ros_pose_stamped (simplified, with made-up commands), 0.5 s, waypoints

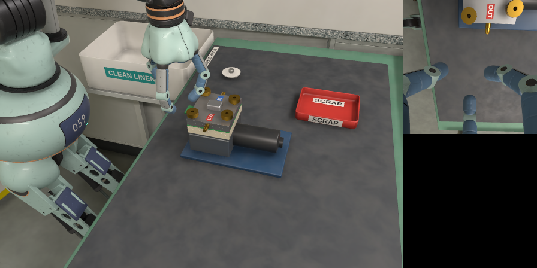R 404 -156 221, 0 0 -100, 83 -56 0, 47, tips 0 -38 147, 25 14 147, -25 14 147. Base. Camera 595 -674 603, -21 73 -66, 97 23 -6
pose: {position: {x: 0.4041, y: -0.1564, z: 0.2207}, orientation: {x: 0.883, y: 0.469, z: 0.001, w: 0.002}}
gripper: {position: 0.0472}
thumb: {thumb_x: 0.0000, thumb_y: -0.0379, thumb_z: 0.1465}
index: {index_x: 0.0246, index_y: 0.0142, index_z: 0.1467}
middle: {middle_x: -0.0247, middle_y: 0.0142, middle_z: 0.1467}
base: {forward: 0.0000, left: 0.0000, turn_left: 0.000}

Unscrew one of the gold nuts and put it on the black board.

pose: {position: {x: 0.4369, y: -0.1218, z: 0.2030}, orientation: {x: 0.993, y: 0.114, z: 0.002, w: -0.001}}
gripper: {position: 0.0237}
thumb: {thumb_x: 0.0000, thumb_y: -0.0239, thumb_z: 0.1465}
index: {index_x: 0.0208, index_y: 0.0114, index_z: 0.1467}
middle: {middle_x: -0.0207, middle_y: 0.0114, middle_z: 0.1467}
base: {forward: -0.0001, left: 0.0000, turn_left: 0.000}
